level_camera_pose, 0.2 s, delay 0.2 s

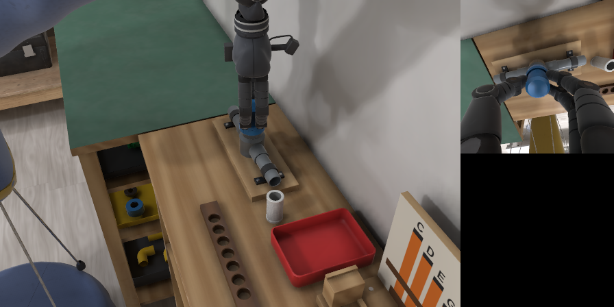R 24 571 780, 0 100 0, 3 0 -100, 31, tips 0 -28 176, 15 25 178, -15 25 178. Camera 1466, -2 66 75, 100 3 0
R506643445500600500503500400031t500500500i500500500m500500500

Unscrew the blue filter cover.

R506643445500600500573500432016t500522492i500483494m500483494
